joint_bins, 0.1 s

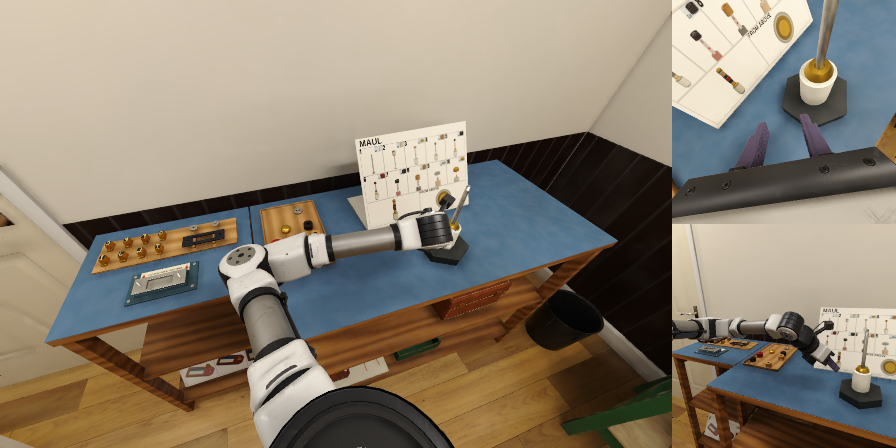R joints -50 75 89 123 140 78 -63, 788 -110 110, 68 -11 -73, -17 -99 0, 44. Torso joints 686. Base. Head 13 44. Camera 250 19 631, 70 16 -69, 23 -97 0

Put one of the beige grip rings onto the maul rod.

116 128 133 134 132 129 124 103 128 128 128 128 128 128
